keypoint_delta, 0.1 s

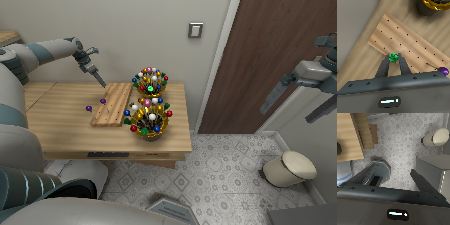R 395 313 273, 0 100 0, 96 0 -28, 128. L -447 497 707, 15 98 14, 69 0 -72, 31. Base. Camera 639, 0 75 67, 100 0 0

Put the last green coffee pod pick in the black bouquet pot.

R500500500500500499500500499 L500484499498499504504499498 B500500500
